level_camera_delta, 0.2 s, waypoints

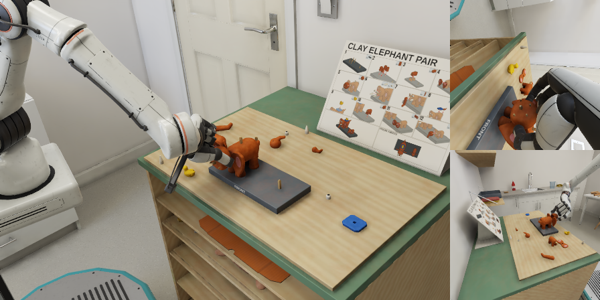R -80 623 985, 62 66 41, -60 6 80, 34, tips 22 30 166, 21 107 168, 9 64 89, -14 61 80, -31 60 72. Base. Camera 730, -6 52 85, 99 11 0

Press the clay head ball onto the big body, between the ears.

R504500504500500500485t502524493i503477494m500500500r500500500l501500500 B500500500
